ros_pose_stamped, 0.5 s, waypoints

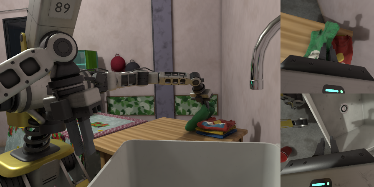R 391 -169 233, 12 12 -99, 98 17 14, 18. L 336 801 146, 10 57 -82, 99 -16 1, 8. Base. Camera 752 -482 400, -56 82 -12, 83 56 -5
right_pose: {position: {x: 0.3906, y: -0.1690, z: 0.2333}, orientation: {x: 0.638, y: 0.765, z: 0.084, w: 0.008}}
right_gripper: {position: 0.0184}
left_pose: {position: {x: 0.3360, y: 0.8011, z: 0.1461}, orientation: {x: -0.723, y: -0.620, z: -0.235, w: 0.192}}
left_gripper: {position: 0.0076}
base: {forward: 0.0000, left: 0.0000, turn_left: 0.000}

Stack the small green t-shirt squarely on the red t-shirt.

right_pose: {position: {x: 0.3900, y: -0.1684, z: 0.2333}, orientation: {x: 0.638, y: 0.765, z: 0.084, w: 0.008}}
left_pose: {position: {x: 0.3543, y: 0.7989, z: 0.1561}, orientation: {x: -0.720, y: -0.622, z: -0.246, w: 0.185}}
left_gripper: {position: 0.0042}
